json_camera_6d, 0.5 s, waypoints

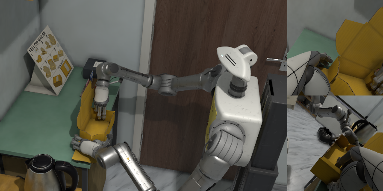R -209 103 2085, -10 86 49, -8 49 -87, 10, tips 16 36 134, 26 63 135, 6 62 134, -11 46 57. L -241 206 1933, 8 -15 99, 99 12 -7, 104, tips 7 27 125, 25 -129 124, 7 -129 125, -11 -130 121. Base. Camera 1347, 8 -81 -58
{"right": {"position": [-0.209, 0.103, 2.085], "rotation": [0.992, 0.128, -0.023, -0.083, 0.487, -0.869], "gripper": 0.010, "thumb": [0.016, 0.036, 0.134], "index": [0.026, 0.063, 0.135], "middle": [0.006, 0.062, 0.134], "ring": [-0.011, 0.046, 0.057]}, "left": {"position": [-0.241, 0.206, 1.933], "rotation": [0.106, -0.982, -0.155, 0.991, 0.117, -0.066], "gripper": 0.104, "thumb": [0.007, 0.027, 0.125], "index": [0.025, -0.129, 0.124], "middle": [0.007, -0.129, 0.125], "ring": [-0.011, -0.130, 0.121]}, "base": [0.000, 0.000, 0.000]}

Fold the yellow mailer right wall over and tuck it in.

{"right": {"position": [-0.207, 0.098, 2.082], "rotation": [0.992, 0.118, -0.034, -0.088, 0.480, -0.873], "gripper": 0.016, "thumb": [0.016, 0.035, 0.134], "index": [0.026, 0.066, 0.135], "middle": [0.006, 0.066, 0.135], "ring": [-0.011, 0.044, 0.064]}, "left": {"position": [-0.240, 0.206, 1.933], "rotation": [0.106, -0.982, -0.155, 0.991, 0.117, -0.066], "gripper": 0.103, "thumb": [0.006, 0.027, 0.125], "index": [0.026, -0.129, 0.124], "middle": [0.007, -0.129, 0.125], "ring": [-0.011, -0.129, 0.120]}, "base": [0.000, 0.000, 0.000]}
